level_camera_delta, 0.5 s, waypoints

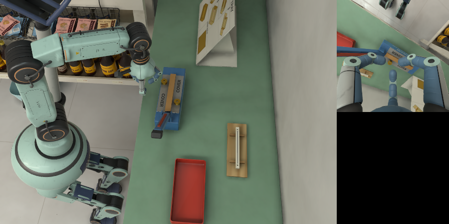R -126 1084 811, 0 100 0, 8 0 100, 29, tips 0 -26 133, 18 11 131, -18 11 131. Base. Camera 1334, -3 84 54, 100 4 0

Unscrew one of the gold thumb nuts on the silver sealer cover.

R506512514500517500504t500501500i503502501m497501501 B500500500
